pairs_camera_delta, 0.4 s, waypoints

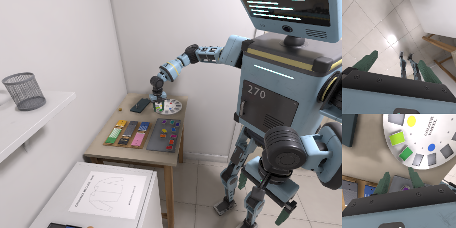R -87 -36 1323, 3 82 57, 93 -24 30, 50. L 246 242 513, 3 82 57, -53 -47 70, 110. Base. Camera 786, -3 -82 -57

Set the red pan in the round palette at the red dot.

R: position x=+32 y=+77 z=-122 rotation rx=+0.1 ry=+5.4 rz=+3.5 | L: position x=+0 y=+0 z=+0 | base forward=+0 left=+0 turn_left=+0.0
